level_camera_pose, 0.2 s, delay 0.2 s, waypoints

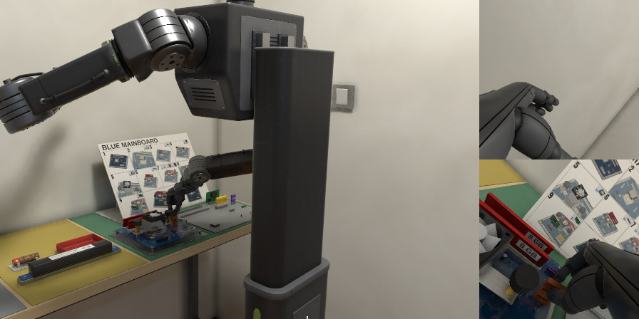R -211 475 1373, -7 100 6, -71 -9 70, 0, tips 14 34 103, 16 49 105, 6 38 53, -9 36 47, -18 35 43. L -446 24 1313, 74 -17 65, 67 27 -69, 81, tips 13 10 103, 18 -89 104, 3 -89 105, -11 -90 102, -24 -88 86. Base. Camera 1330, 0 21 98, 100 -2 0
R447619593493600506429491570000t500500500i500500500m500500500r500500500l500500500 L388506578574483565567527431081t500500500i500500500m500500500r500500500l500500500 B500500500

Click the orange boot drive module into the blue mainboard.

R448621594494600505428492569000t504523489i503475487l501499501 L388506579
